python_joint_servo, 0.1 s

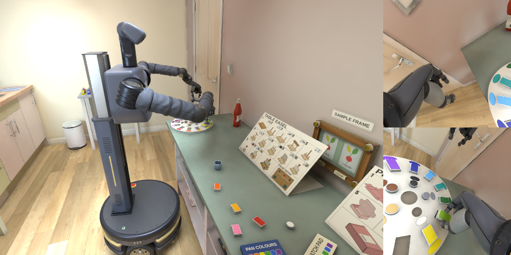R joints 67 -7 -82 69 65 -54 0, 492 229 48, 0 -1 -100, 28 96 0, 11, tips 14 28 124, 15 63 125, 7 45 63, -10 43 56, -22 42 51. L joints 72 97 -78 117 62 -56 49, 450 487 147, 0 0 -100, -95 -32 0, 19, tips 16 -23 125, 15 -70 126, 7 -43 74, -10 -40 66, -21 -39 60. Torso joints 574. Base. Camera 242 -1135 604, 9 91 -41, 99 -11 -2
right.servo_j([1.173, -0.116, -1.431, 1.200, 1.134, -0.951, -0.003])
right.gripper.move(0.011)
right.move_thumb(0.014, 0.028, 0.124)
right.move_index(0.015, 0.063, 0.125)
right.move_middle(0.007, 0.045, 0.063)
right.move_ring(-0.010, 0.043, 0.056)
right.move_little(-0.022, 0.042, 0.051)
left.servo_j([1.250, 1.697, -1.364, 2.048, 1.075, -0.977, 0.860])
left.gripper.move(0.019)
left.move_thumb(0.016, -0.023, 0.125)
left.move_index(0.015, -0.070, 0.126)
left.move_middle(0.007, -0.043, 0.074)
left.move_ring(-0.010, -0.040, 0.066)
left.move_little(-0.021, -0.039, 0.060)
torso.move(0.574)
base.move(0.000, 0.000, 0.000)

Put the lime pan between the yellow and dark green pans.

right.servo_j([1.189, -0.119, -1.465, 1.192, 1.162, -0.922, -0.005])
right.gripper.move(0.000)
right.move_thumb(0.016, 0.042, 0.121)
right.move_index(0.017, 0.049, 0.120)
right.move_ring(-0.010, 0.043, 0.055)
right.move_little(-0.021, 0.041, 0.051)
left.servo_j([1.250, 1.698, -1.364, 2.047, 1.076, -0.977, 0.859])
